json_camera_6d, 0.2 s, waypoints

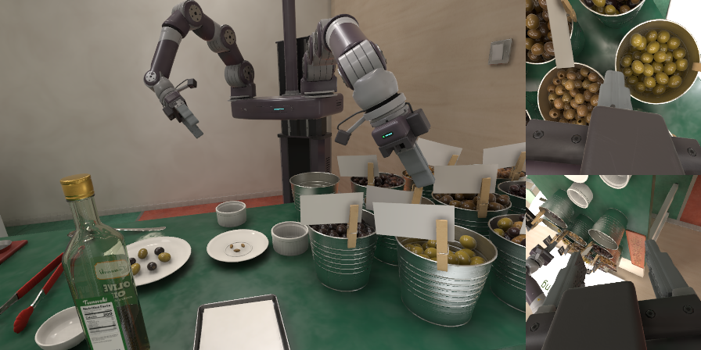R -215 -151 915, 64 73 -22, -3 31 95, 72. L 282 6 504, 52 84 11, -55 43 -71, 0. Camera 376, -7 -95 -29
{"right": {"position": [-0.215, -0.151, 0.915], "rotation": [-0.765, 0.605, -0.221, -0.029, 0.311, 0.950], "gripper": 0.072}, "left": {"position": [0.282, 0.006, 0.504], "rotation": [0.649, -0.317, -0.692, -0.551, 0.431, -0.715], "gripper": 0.000}}

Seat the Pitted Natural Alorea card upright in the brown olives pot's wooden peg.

{"right": {"position": [-0.215, -0.151, 0.915], "rotation": [-0.765, 0.605, -0.221, -0.029, 0.311, 0.950], "gripper": 0.072}, "left": {"position": [0.282, 0.007, 0.505], "rotation": [0.649, -0.317, -0.692, -0.551, 0.432, -0.714], "gripper": 0.000}}
